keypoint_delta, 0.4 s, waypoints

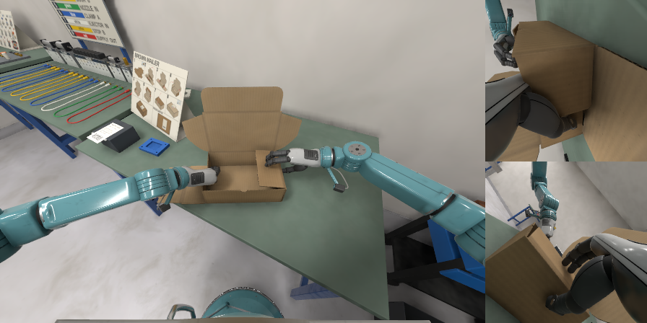R 113 422 347, -60 76 26, -79 -62 -2, 54, tips 15 13 124, 21 84 125, 4 80 125. L -120 473 364, -1 64 77, -100 1 -2, 0, tips 13 -40 124, 21 -52 124, 2 -51 125. Base. Head 0 49. Camera 1301, 0 75 66, 100 0 0

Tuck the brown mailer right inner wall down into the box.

R471498497558509506558555506t500507500i500494500m500497500 L498510500495500500504499500t507464480i499521488m503514493 B500500500
